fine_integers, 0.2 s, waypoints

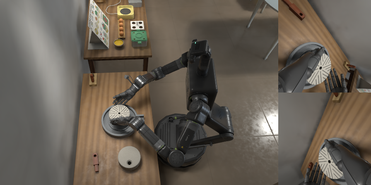R 550 146 186, 32 93 -19, 56 -35 -75, 30, tips 56 104 74, 26 143 97, 4 153 102, -18 145 97, -41 123 84. L 545 195 186, 33 -92 -20, -54 -36 76, 29, tips 55 -104 75, 27 -143 97, 4 -153 102, -18 -146 96, -41 -123 84. Base. Camera 376 996 1549, 3 -58 -81, -100 -8 2
55022,14618,18633,-17981,-3300,-7405,2981,5602,10359,7413,2649,14350,9682,442,15329,10228,-1833,14520,9707,-4114,12339,8420,54487,19489,18646,18087,-3089,7364,2925,5542,-10391,7456,2666,-14308,9726,417,-15324,10156,-1785,-14634,9567,-4123,-12335,8427,0,0,0

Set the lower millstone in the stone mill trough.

53695,18522,18033,-16720,-3031,-7302,2922,5601,10353,7420,2631,14422,9604,412,15264,10290,-2135,11827,11804,-3670,10045,10224,53972,18443,17646,16791,-2924,7351,2915,5506,-10341,7454,2669,-14305,9730,467,-15388,10215,-1814,-11745,11857,-3667,-10117,10232,-22,16,3
